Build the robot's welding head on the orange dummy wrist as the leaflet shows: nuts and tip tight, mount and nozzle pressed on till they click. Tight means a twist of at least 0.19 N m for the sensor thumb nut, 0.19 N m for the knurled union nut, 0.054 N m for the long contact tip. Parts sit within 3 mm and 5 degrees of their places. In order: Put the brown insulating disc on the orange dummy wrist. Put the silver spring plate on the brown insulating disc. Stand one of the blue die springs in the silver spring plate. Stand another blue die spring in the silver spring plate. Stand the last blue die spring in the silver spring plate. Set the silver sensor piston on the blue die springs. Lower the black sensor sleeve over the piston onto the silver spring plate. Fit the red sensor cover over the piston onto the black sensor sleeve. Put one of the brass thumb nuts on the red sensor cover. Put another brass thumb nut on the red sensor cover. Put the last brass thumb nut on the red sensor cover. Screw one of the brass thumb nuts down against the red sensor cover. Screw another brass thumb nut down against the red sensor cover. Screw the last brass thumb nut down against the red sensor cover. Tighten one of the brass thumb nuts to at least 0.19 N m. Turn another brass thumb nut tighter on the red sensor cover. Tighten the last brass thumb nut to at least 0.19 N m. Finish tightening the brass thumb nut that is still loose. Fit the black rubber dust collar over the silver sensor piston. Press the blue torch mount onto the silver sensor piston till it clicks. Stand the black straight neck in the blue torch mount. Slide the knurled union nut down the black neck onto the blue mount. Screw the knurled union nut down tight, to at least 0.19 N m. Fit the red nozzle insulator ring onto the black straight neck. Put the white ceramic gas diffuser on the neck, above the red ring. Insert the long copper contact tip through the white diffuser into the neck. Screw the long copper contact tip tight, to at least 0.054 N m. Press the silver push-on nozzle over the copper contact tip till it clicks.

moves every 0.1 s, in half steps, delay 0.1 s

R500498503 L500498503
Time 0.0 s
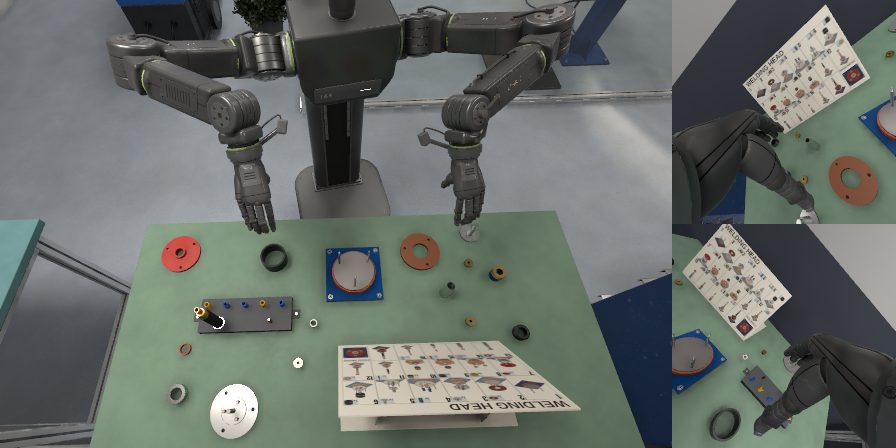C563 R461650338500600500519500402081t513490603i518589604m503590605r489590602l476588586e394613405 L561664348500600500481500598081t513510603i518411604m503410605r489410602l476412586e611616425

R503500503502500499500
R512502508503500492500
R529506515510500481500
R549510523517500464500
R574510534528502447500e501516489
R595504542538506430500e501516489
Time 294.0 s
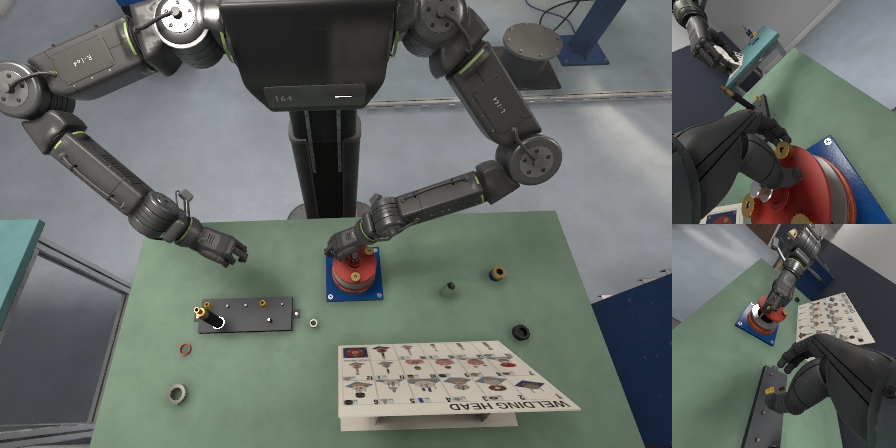C563 R433683325500600500597500476037t512515605i520564605m505564606r491534555l482533550e362603372 L500705336499600499599501512036t513483605i521437605m504434606r492466555l483467550e590631353

Li498510498m502514496
Lm501515496
Li497511498m501516495
Li498512498
L510500505t500502500i498510498m501515495
L496500501i498511498
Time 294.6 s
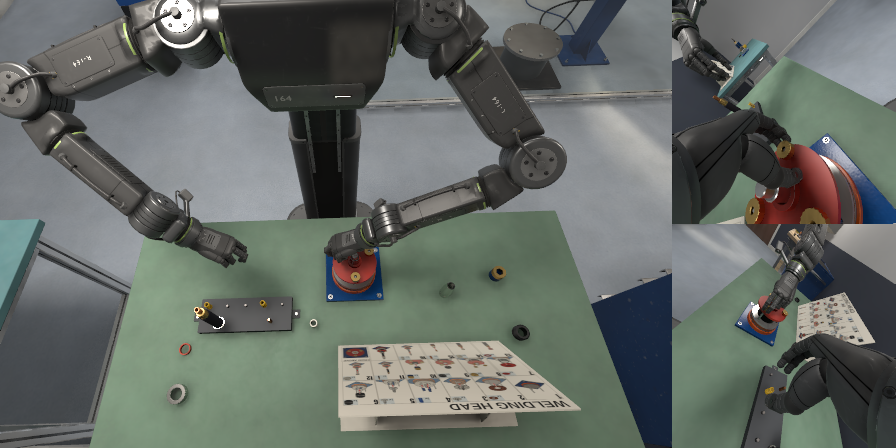C563 R433683325500600500597500476037t512515605i520564605m505564606r491534555l482533550e362603371 L500705336499600499600501503036t513483605i521436606m505434606r492466555l483467550e589628349

L482500497
L479498497m500515495
Li498507498
Li498503499m500507497
Li499500500m500504498
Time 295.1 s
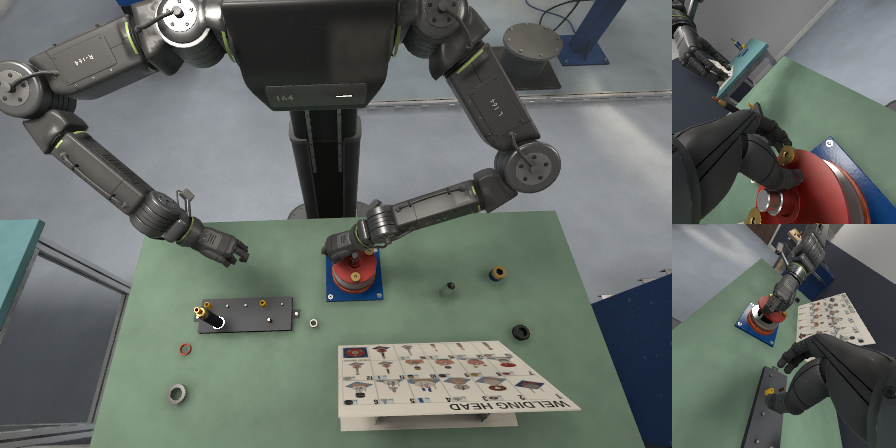C563 R434683326500600500597500476037t512515605i520564605m505564606r491534555l482533550e363603371 L497705335499600500600501503028t513485605i519444604m506445603r492466555l483467550e586629348

Li500498500m500501499
Li500497500m500499500
Li501495501m500497501
Lt500503500i501492501m500493501
Li501493501m499491502
Lm499492502
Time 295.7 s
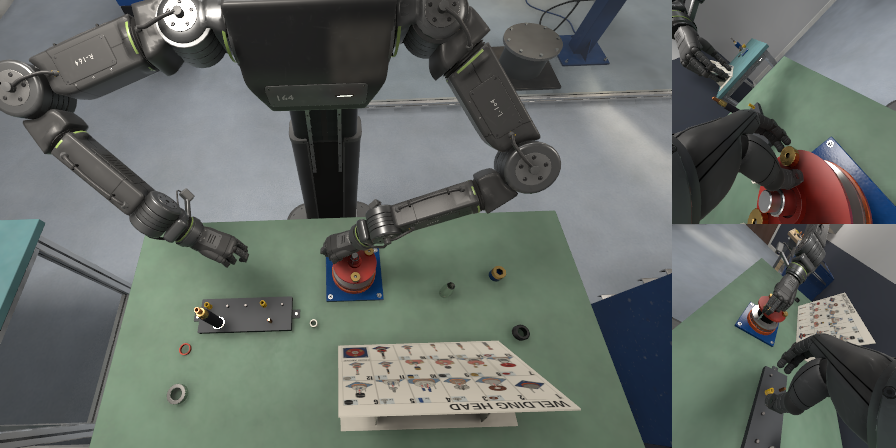C563 R434683326500600500597500476037t512515605i520564605m505564606r491534555l482533550e363603371 L497705335499600500600501503035t513487605i519437605m506440604r492466555l483467550e586629347

Li501498500
L501500502
Lm500499500
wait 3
L501500502500482500500t500498500i500501500m500502500
L501500502503464500500t500494499i500502500
L501500504503436500500t500498500
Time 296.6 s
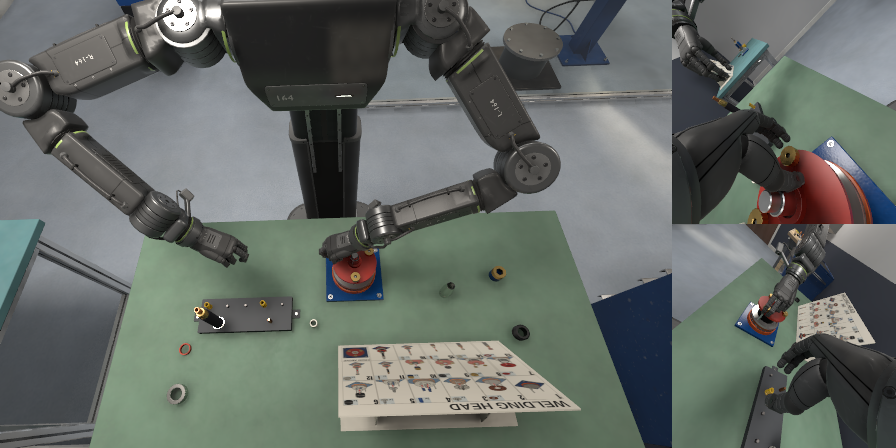C563 R434683325500600500597500476037t512515605i520564605m505564606r491534555l482533550e363603371 L497705335499600500600501504042t513488605i520434605m505434605r492466555l483467550e586630348

L500500506502414499500t500498500m500501500
L501500502500396500500t500493499i499504500m500504499r500500499l500500499
L503498500499386498500t500499500i500501500m500501500r500501500l499500500
L504498499497384500500t500494499i500503499m500503499
L504498499497386500500t500502500i500501500m500500501r500500501l500500501e449576591
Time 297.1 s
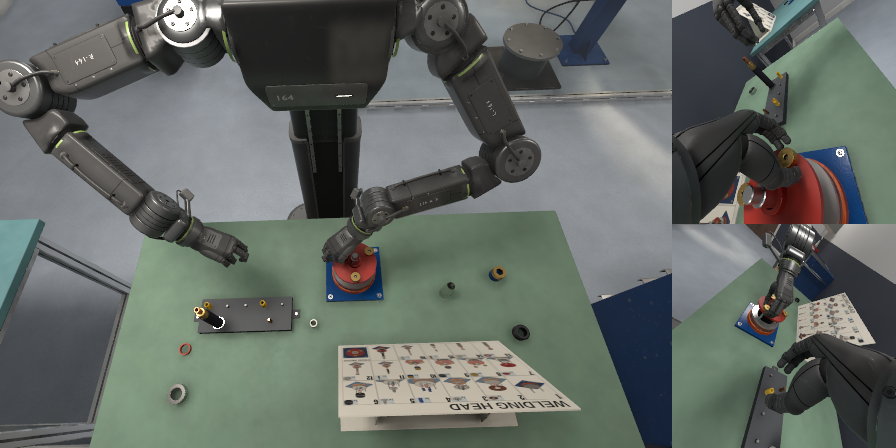C563 R434683326500600500597500476037t512515605i520564605m505564606r491534555l482533550e363603371 L496705335500600502583499556031t513481604i520438605m505438605r492466555l482467549e587643365

L503498500497404500500
L503498503497424500500t500503501i500499501
L507498518497452500500
L512498532499476498500
L512500532499504498500
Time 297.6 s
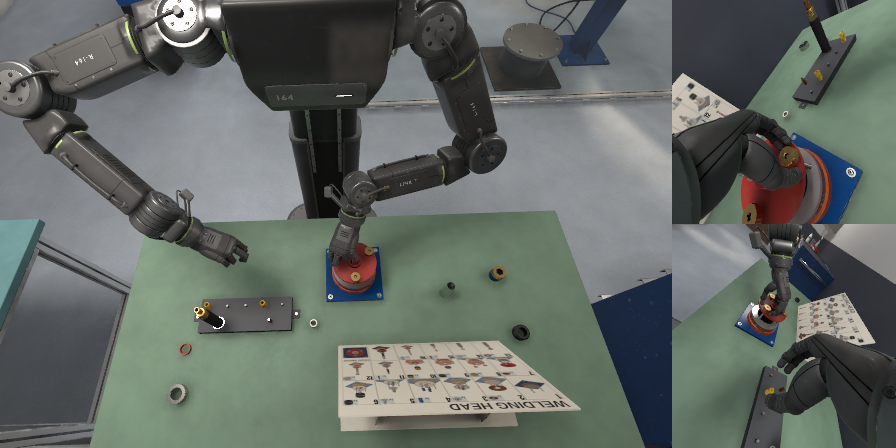C563 R434683326500600500597500476037t512515605i520564605m505564606r491534555l482533550e363603371 L497705336499600501536499593033t513483605i520438606m505438606r492466556l482467550e579655379

L508502522499526498500l500500499
L507502515500550500500i500504500m500504499
L508502509500568500500i499506499m500506498
L510500505501582502500i499507499m501508498e553438436
L511500504501588502500i499508499m501509498e550430423
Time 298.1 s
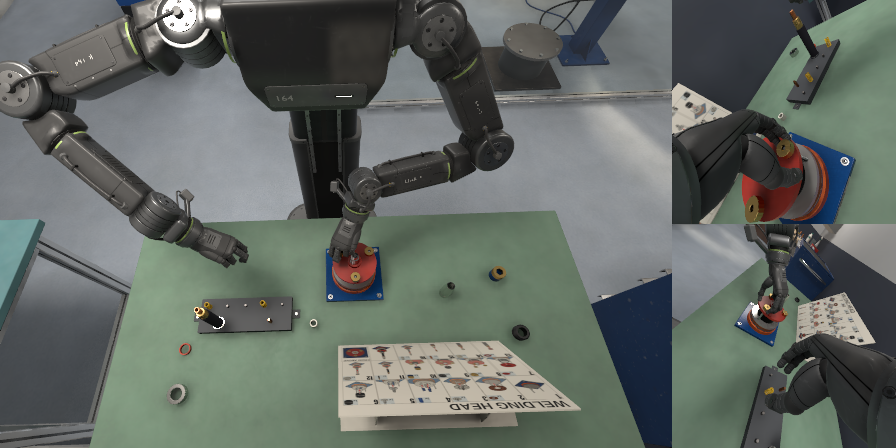C563 R434683325500600500597500476037t512515605i520564605m505564606r491534555l482533550e363603371 L498705338500600500552500586038t513483605i521433606m504432606r492466556l482467550e584652379

L511500504501592502500i499509499m501509498
L511500504503592503500i499510499m502509498
L511500504503592503500i499512498m502509498
L513498500501588502500m502511498
L514498498501576502500i500511498m502512498
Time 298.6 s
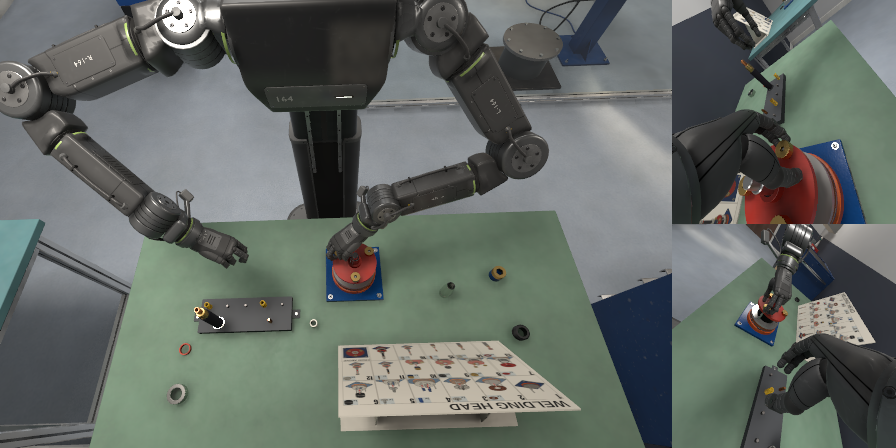C563 R434683325500600500597500476037t512515605i520564605m505564606r491534555l482533550e362603372 L499705337500600500591500541037t513483605i520435606m504433606r492466556l482467550e591638362

L515498495501558502500m502513497
L513498497503538500500m502514497
L513500500502520499500m502515496
Lm501515496
Li498509498m501516495
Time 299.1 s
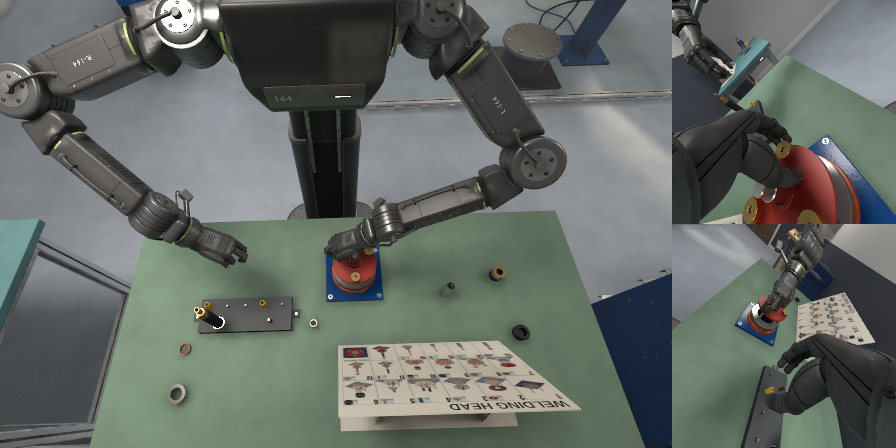C563 R433683325500600500597500476037t512515605i520564605m505564606r491534555l482533550e362603372 L500705336499600501600501505036t513483605i521437605m506433606r492466556l482467550e589628349

L511500506i497510498m500517495
hold
L508500506t500504500i497507499m500515495
L494500500t500505500i497505499m501514495
L480500496
L479498497i498504499m501512495
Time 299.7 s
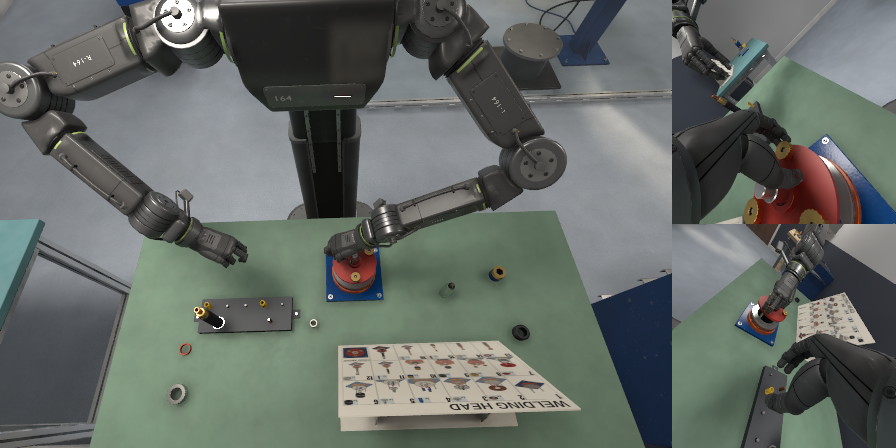C563 R433683325500600500597500476037t512515605i520564605m505564606r491534555l482533550e363603371 L500705336500600501600500503038t513486605i520437605m505435606r492466556l482467550e588627348

L486498499i499502500
Li500499500m500504498
Li501495501m500501500
Li502494501m500498501
Lm500496502
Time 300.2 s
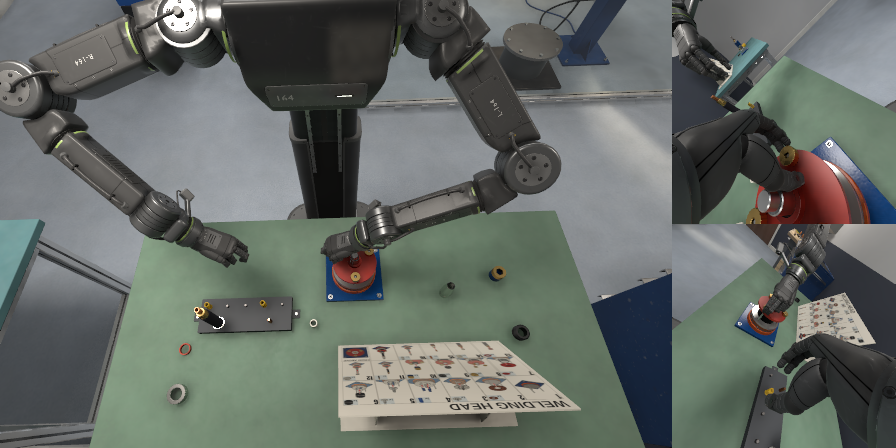C563 R434683326500600500597500476037t512515605i520564605m505564606r491534555l482533550e363603371 L497705335500600501600500503035t513488605i518439605m507443602r492466556l482467550e586629347

Li501497500m499493502
Lm499492502
hold
Lm499496501
L501500502500496500500t500496500i500503500m500503500
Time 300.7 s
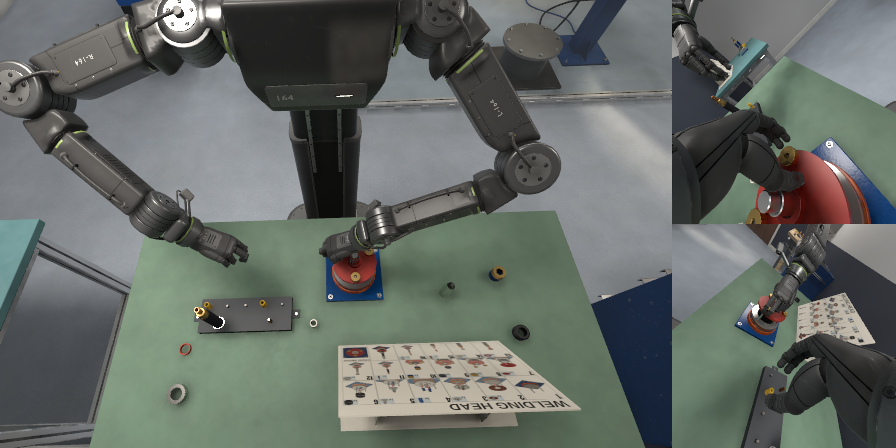C563 R434683326500600500597500476037t512515605i520564605m505564606r491534555l482533550e363603371 L497705335500600501600500503042t513488605i520433605m506435605r492466556l482467550e586629346

L500500503500480500500i500501500m500501500
L500500503500458500500t500491499i500504500m500504500r500500498l500500499
L498498501500426500500t500499500i500501500m499500500r500500499l500500501
L501498502498400501500t500495499i500504500m500503500l501500500
L503498500497382500500t500502500i500501500m500501500r500500501l500500501
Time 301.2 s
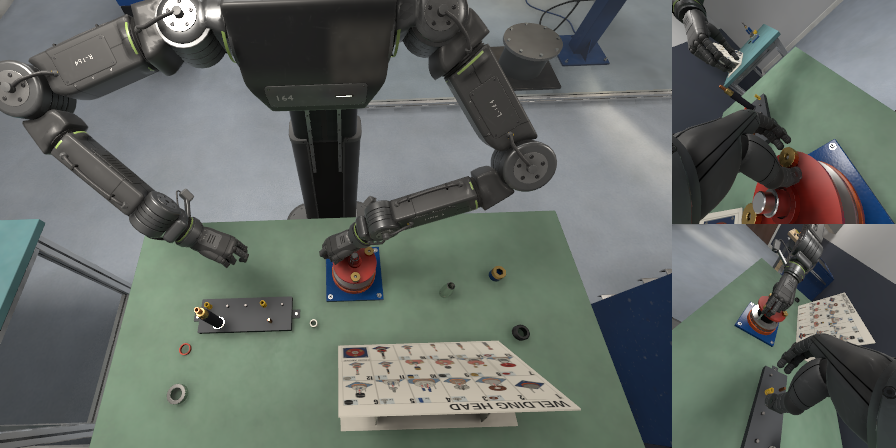C563 R434683325500600500597500476037t512515605i520564605m505564606r491534555l482533550e363603371 L496705335500600502598500521033t513482604i520436605m505437605r492466555l482467549e587634353

L504498499497376500500t500501500i500501500e472592617
L505498496497388500500
L506498500497410500500
L510498515497442500500
L516498528497470500500
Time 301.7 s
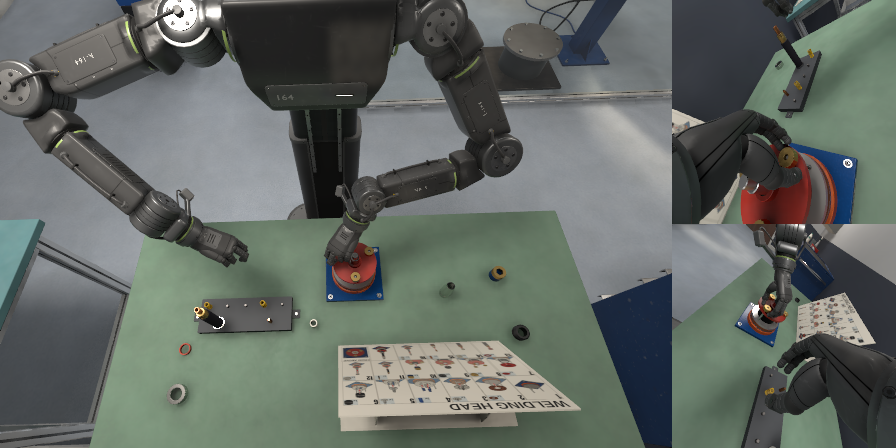C563 R434683326500600500597500476037t512515605i520564605m505564606r491534555l482533550e363603371 L496705335499600502558499581032t513483604i520438605m505438605r492466556l482467550e583650373

L515498529497502500500
L510500521497528500500
L509500511499556498500
L511500506500576500500i499505499m500506499
L511500504500590500500i499506499m501508499e541430419
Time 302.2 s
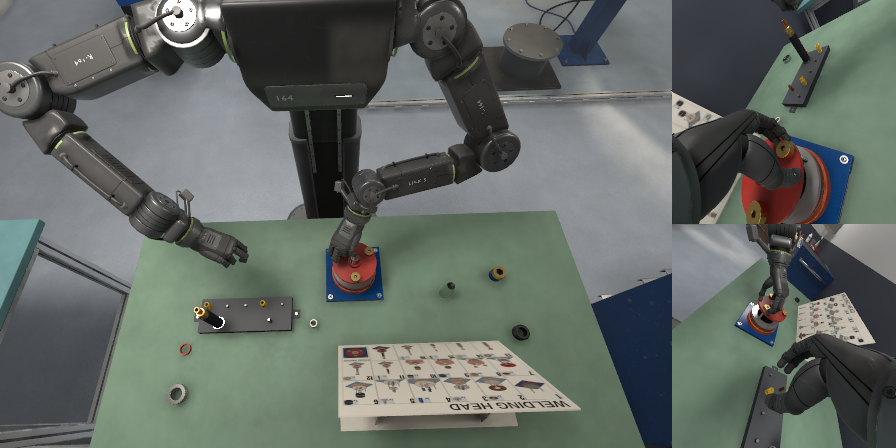C563 R434683325500600500597500476037t512515605i520564605m505564606r491534555l482533550e363603371 L498705338499600500558500581037t513483604i521434606m505432606r492466556l482467550e585650376

L511500501501596502500i499507499m501509498e534420405
L513500497501596502500i499507499m501510498e519412394
L513498494501594502500m502511498
L513498494501580502500i499507500m502512498
L515498493501564502500m502513497
